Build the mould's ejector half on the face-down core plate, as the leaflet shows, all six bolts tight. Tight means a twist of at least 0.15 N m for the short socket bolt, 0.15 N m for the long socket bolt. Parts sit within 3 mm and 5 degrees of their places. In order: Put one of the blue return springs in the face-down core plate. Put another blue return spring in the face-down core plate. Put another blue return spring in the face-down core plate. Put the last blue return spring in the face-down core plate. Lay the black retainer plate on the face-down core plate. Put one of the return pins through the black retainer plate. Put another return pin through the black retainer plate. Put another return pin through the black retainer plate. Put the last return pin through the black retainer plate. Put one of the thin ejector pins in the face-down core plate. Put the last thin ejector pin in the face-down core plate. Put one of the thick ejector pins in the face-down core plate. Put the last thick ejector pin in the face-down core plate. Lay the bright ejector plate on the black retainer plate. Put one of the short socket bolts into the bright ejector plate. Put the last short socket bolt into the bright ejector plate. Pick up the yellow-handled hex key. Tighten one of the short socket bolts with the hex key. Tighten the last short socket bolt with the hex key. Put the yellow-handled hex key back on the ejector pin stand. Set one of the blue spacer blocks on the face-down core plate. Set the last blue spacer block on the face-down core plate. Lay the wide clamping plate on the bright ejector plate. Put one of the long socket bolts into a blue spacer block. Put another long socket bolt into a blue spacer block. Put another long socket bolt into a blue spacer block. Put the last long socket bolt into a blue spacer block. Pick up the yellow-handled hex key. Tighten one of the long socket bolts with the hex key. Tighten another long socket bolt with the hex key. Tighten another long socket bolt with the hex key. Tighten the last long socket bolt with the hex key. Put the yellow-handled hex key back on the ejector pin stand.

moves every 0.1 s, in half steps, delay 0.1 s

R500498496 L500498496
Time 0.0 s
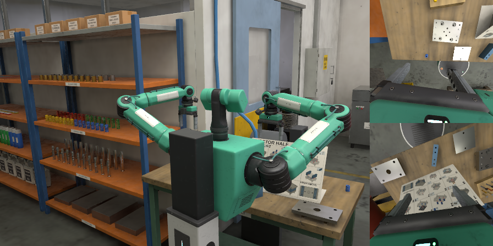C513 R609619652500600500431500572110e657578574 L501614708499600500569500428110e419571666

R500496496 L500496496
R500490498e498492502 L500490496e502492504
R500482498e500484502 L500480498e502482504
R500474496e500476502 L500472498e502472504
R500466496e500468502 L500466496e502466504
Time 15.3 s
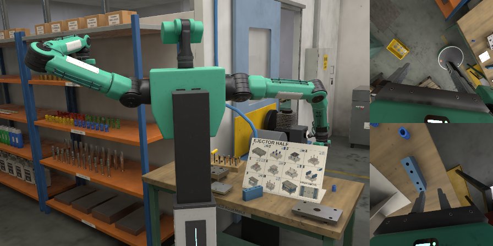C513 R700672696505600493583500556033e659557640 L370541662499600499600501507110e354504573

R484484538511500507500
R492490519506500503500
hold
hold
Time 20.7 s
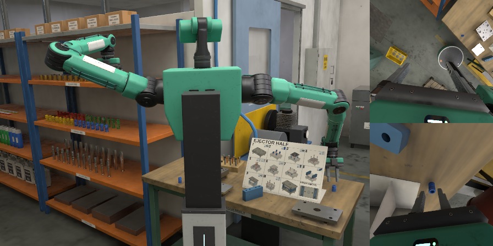C513 R699686654496592461599500490033e676567617 L399541672499600499599501489110e368504586

R498518484
R499528492
R498528498
R500524500
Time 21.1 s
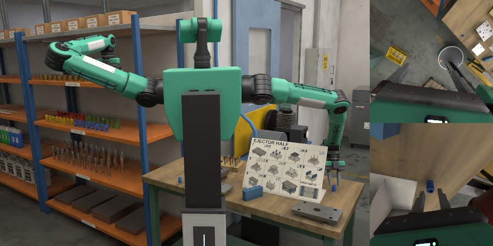C513 R699690650496592461599500489033e675568618 L399541672499600499599501490110e368504586

R500512498
R498502498
hold
hold
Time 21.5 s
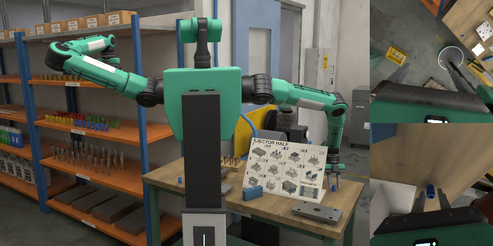C513 R699694650496592461599500489033e674571619 L399541672499600499599501489110e368504586

R500498498502500500467
hold
hold
hold
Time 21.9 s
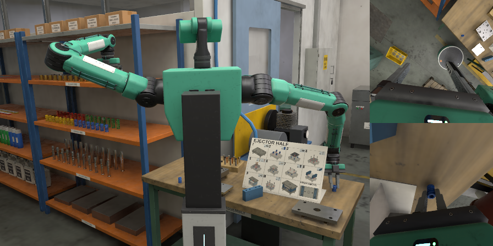C513 R699694650496592462599500489021e675571619 L399541672499600499599501489110e368504586

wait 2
R498494498
R498490498
R500488498
R500488502
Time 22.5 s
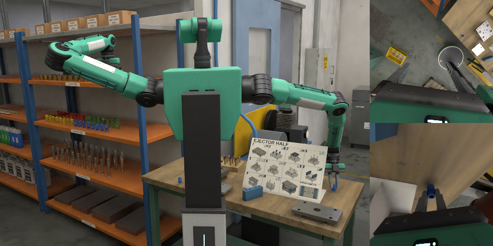C513 R699692650496592462599500489021e675570618 L399541672499600499599501489110e368504586

R502488520
R502484536
R500472538
R494460535
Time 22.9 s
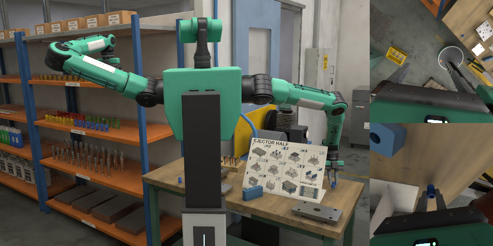C513 R699689657496592462599500489021e674569621 L399541672499600499599501490110e368504586

R477466541
R454482552
R437490566
R430490575
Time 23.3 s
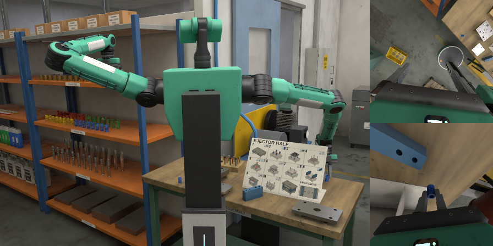C513 R693684666496592462599500489021e674568623 L399541671499600499599501489110e368504586

R426492577498500500500e475508559
R426492577
R422492575
R421490569
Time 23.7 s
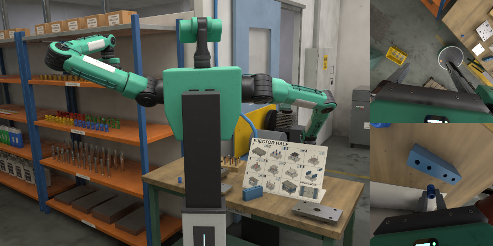C513 R677683684496592461599500489021e669570635 L399541672499600499599501489110e368503586

R417490566
R417492562
R414492560
R410490561
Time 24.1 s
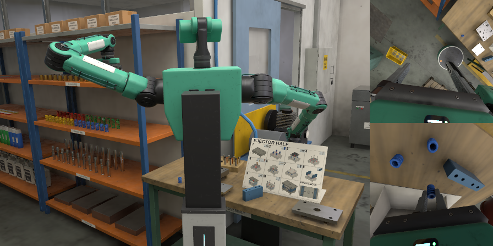C513 R659681699496592461599500489021e663572646 L399541672499600499599501489110e368504586

R408490555
R405492551e456504553
R405492545
R400490542
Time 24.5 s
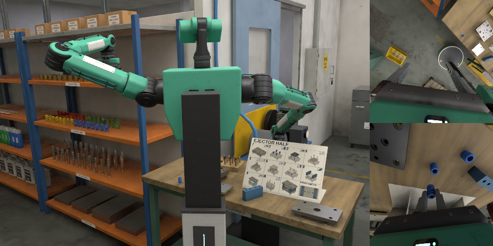C513 R639680711496592461599500489021e654574657 L399541672499600499599501489110e368504585

R399490534
R399490530 L502498496
R398490526
R396492524
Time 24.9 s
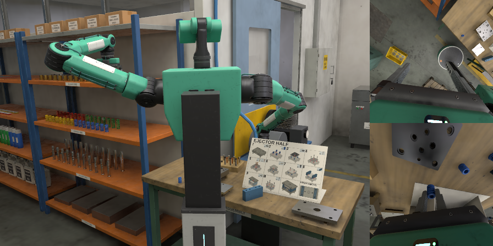C513 R617678719496592461599500489021e645575666 L399541672499600499599500489110e368504585

R395492518
R395490512
R396490506
R394490502e445500532
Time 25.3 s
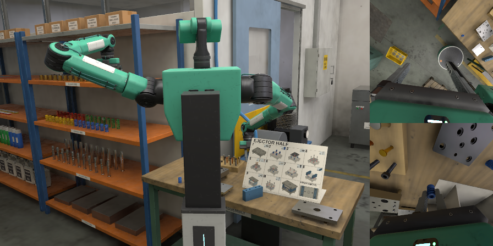C513 R590677723496592461599500489021e632577675 L399541672499600499599500489110e368504585

R393492496
R397492494
R396492488
R396492486
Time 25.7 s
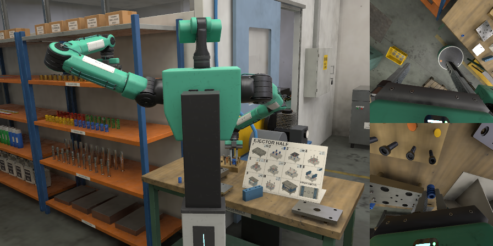C513 R570675723496592461599500489021e623577680 L399541672499600499599500490110e368504585

R395492480
R399492477
R400492475
R402492473
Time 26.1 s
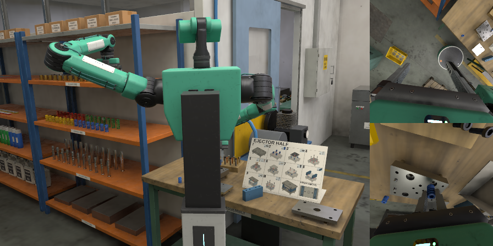C513 R547674719496592461599500489021e611579684 L399541672499600499599500489110e368504585

R415492476
R425494478
R440500483
R454508485
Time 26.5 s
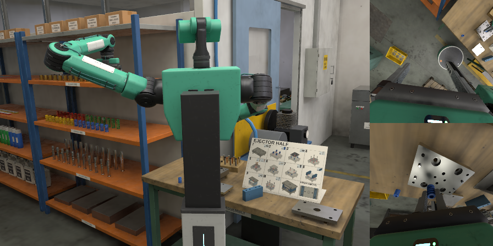C513 R528673715496592461599500489021e599580687 L399541672499600499599500489110e368503585

R475514489
R491516493
R500512498
R502506498
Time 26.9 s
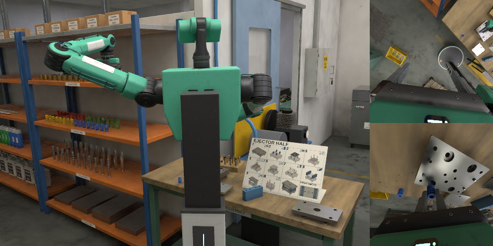C513 R523677713496592461599500489021e594583687 L399541672499600499599500489110e368503585

hold
R500498498
hold
R502498498
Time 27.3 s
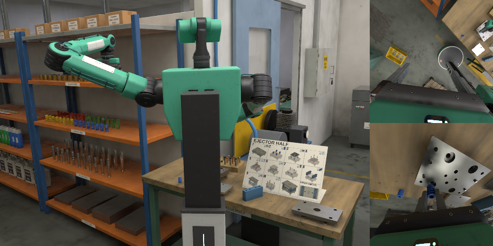C513 R523677713496592461599500489021e593583687 L399541672499600499599500489110e368503585

hold
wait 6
R504498498
hold
hold
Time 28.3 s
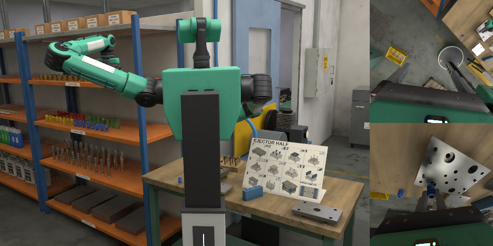C513 R523677713496592461599500489021e593583687 L399541672500600499599500489110e368503585

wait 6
R504500498500500498500
R508502497
R507504495502498498500
R506506495
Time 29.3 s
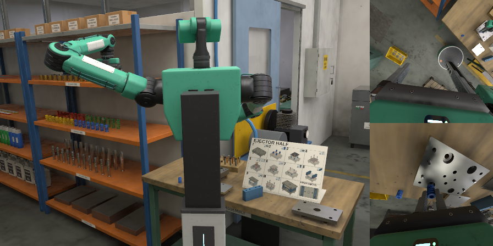C513 R524678713497592461599499489021e593584687 L399541672500600499599500489110e368503585

R502508498
R502508498
R502508498
R502508498
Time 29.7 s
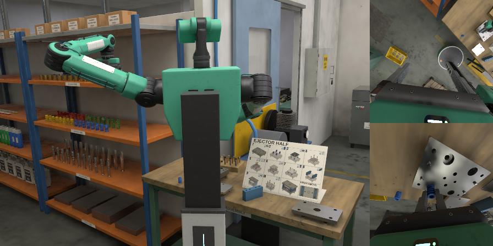C513 R524680713498592462600498490021e593584686 L399541672499600499599500489110e368503585

R502508498
R502508498
R502506498
hold
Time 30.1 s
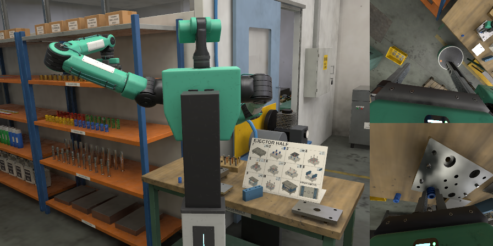C513 R524682713498592462599498490021e592586686 L399541672499600499599500489110e368503585

hold
R502500498500500500512
hold
hold
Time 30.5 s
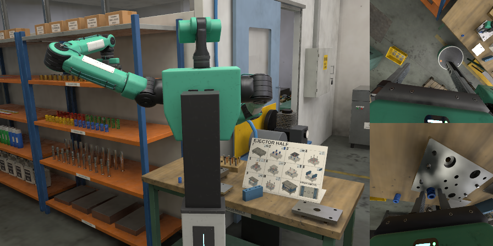C513 R524682713498592462599498490033e591586686 L399541672499600499599500489110e368503585

hold
R502498498
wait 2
R502490498
R502480498
R502470498
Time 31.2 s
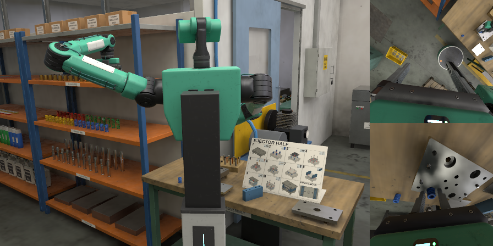C513 R524682713498592462599498490033e592586686 L399541672499600499599500489110e368503585

R504466498
R520458502502500500500
R543454505504500500500
R572472510506500499500
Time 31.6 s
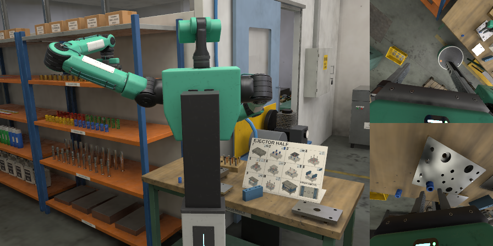C513 R525675713498593462599498490033e596581687 L399541672500600499599500489110e368503585

R592496513506500499500
R604506514506500501500
R609508516508500501500e572484482
R610508513508500499500e570482478
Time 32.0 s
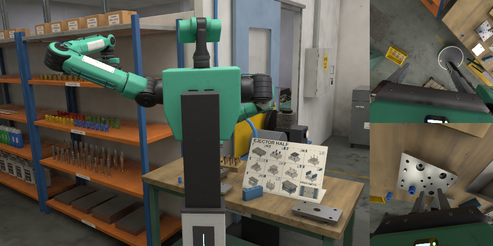C513 R544672716498594467599499490033e611577685 L399541672500600499599500489110e368503585

R608506514508500499500e565486474
R608508512508500499500
R610508509510500499500
R608508508510500499500
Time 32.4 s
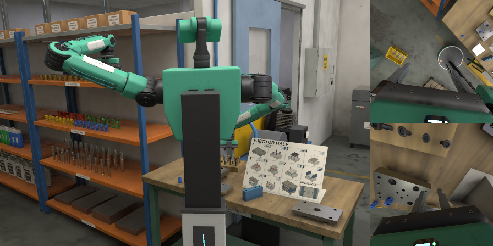C513 R570674720498596474599499490033e630573677 L399541672500600499599500490110e368503585

R610508509508500499500
R612508507508500499500
R609508505508500499500
R611508503508500499500
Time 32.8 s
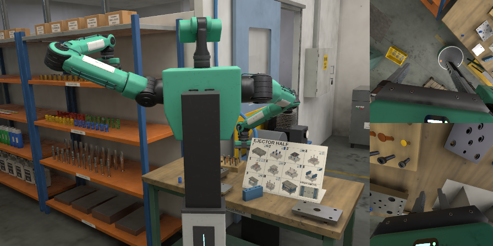C513 R591676722499598479599499490033e640571671 L399541672500600499599500489110e368503585

R607508504510500501500e544490465
R611508503510500499500
R609506501508500499500
R611508499508502499500
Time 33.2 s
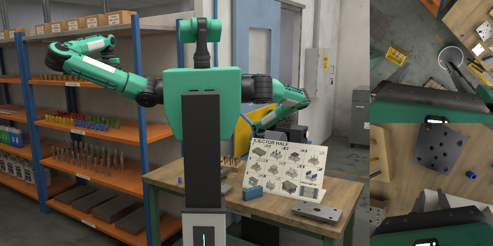C513 R615678723499599486600499490033e650570663 L399541672499600499599500489110e368504585

R608508498510502499500
R610508497510500499500
R608506496510500499500
R608508496510500499500
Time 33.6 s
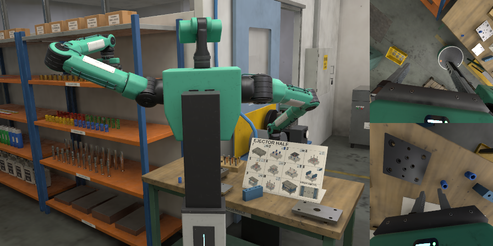C513 R642680723500600493599500489033e659570652 L399541672499600499599500489110e368504585

R606508496508500499500
R592508495508500499500
R574510495506500499500
R548518494504500500500
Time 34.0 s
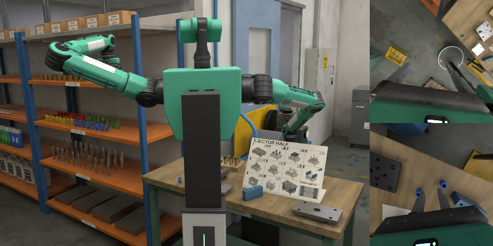C513 R662682722500600498599500490033e661572648 L399541672499600499599500489110e368504585

R522524497
R506518497
R502508498
R502500500502500500500
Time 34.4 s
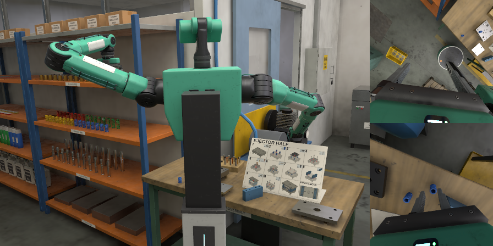C513 R668687721500600499599500489033e660575648 L399541672499600499599501489110e368504586

hold
hold
hold
hold
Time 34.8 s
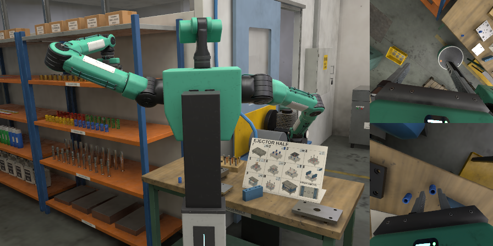C513 R669687721500600500599500489033e660575647 L399541672499600499599501489110e368504585

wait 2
R498498498e495496511
Re495496511
R498498498
hold
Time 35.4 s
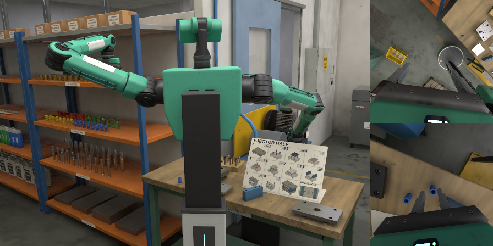C513 R668687722500600500599500489033e660574648 L399541672499600499599501490110e368504585

hold
R503506494
R505514489
R503522492
R502526496
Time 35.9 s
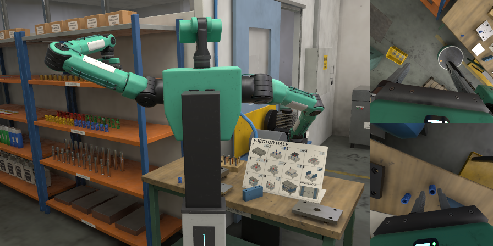C513 R669689720500600500599500490033e660576648 L399541672499600499599500489110e368504585

R500524498
R500516498
R500508498
hold
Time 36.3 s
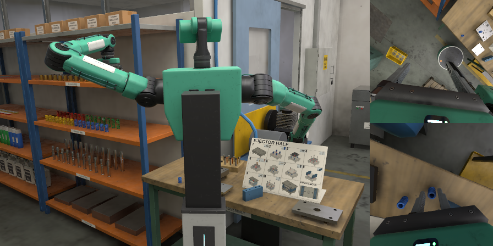C513 R669694720500600500599500490033e658579649 L399541672499600499599501489110e368504585

R500498498
R500496498500500500467
hold
R500498498
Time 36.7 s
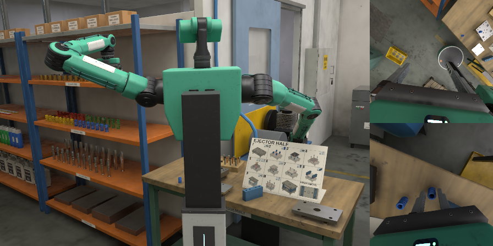C513 R669694720500600500599500490022e657580649 L399541672499600499599500489110e368504585

hold
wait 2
R500478498
R496458498
R474444499
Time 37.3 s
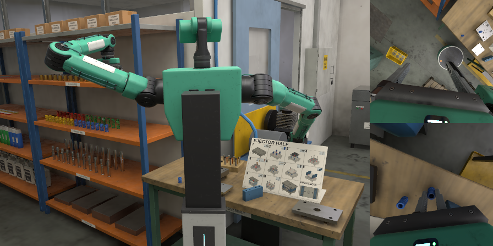C513 R669691720500600500599500489021e660576648 L399541672499600499599500489110e368504585

R448444500
R418458503
R398480506
R388488507
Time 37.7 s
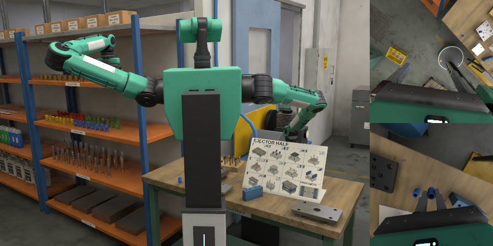C513 R659682721500600500599500489021e662570647 L399541671499600499599501490110e368504585

R390490505
R390490505500500500500e478494533
R388488505e471494542
R388488505
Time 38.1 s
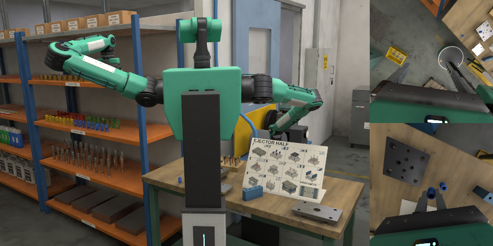C513 R631680723500600500599500489021e657568655 L399541672499600499599501489110e368503585

R390488507
R392490506
R388490505
R390490505
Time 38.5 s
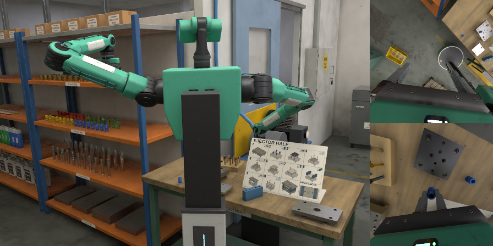C513 R610678725500600500599500489021e652569661 L399541672499600499599500490110e368503585

R392488504e447502548
R392488504
R390488505
R392490504
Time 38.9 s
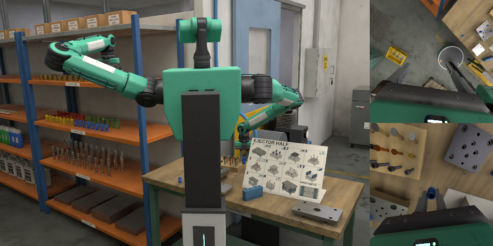C513 R586676726500600500599500489021e641570671 L399541672499600499599500489110e368504585

R392490506
R394490506500500500500
R394490504
R402490503e425506533
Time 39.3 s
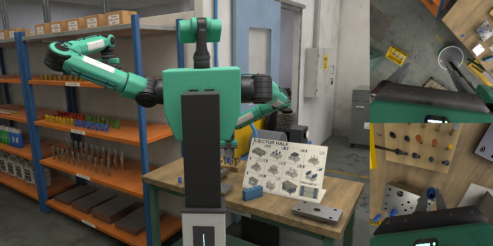C513 R562675728500600500599500489021e626573680 L399541672499600499599500489110e368504585

R412490504
R430496504
R446506500
R470512499
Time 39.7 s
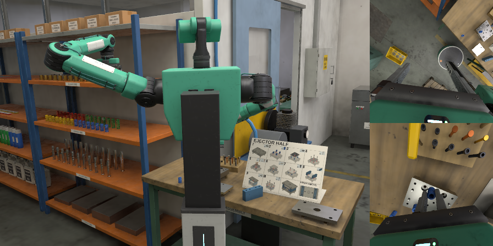C513 R542673730500600500599500489021e612574686 L399541672499600499599500490110e368503585

R490516499
R500512498
R500506498
hold
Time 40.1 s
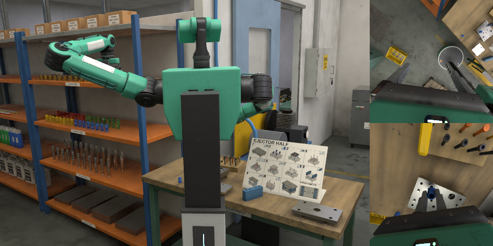C513 R538677730500600500599500489021e607577686 L399541672499600499599500489110e368503585

hold
hold
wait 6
R504498498
hold
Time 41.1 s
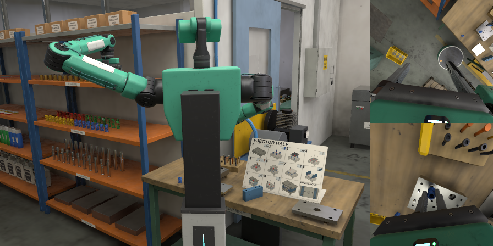C513 R537677730500600500599500489021e607577686 L399541672499600499599500489110e368503585

hold
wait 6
R502500498
R502504498
R502508496
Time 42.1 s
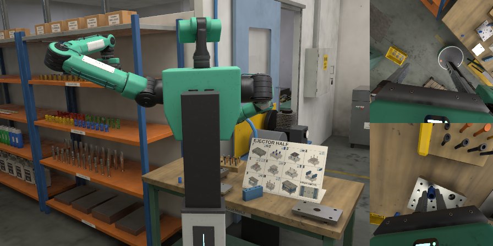C513 R538677730500600500599500489021e607577686 L399541672499600499599500489110e368503585

R502508496
R502508498
R502508500
R502508500
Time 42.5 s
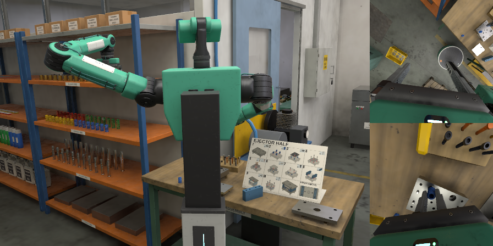C513 R538680730500600500599500489021e606579686 L399541672499600499599500489110e368503585

R502508498
R502508498
R502508498
R502506498500502500500
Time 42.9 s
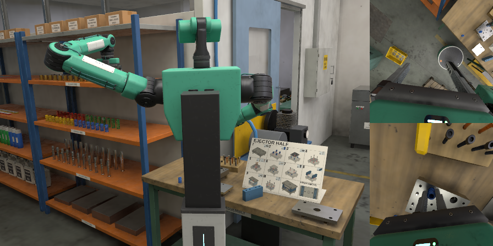C513 R538682730500600500599500489021e605580685 L399541672499600499599500489110e368503585

hold
hold
hold
R502502498500500500512
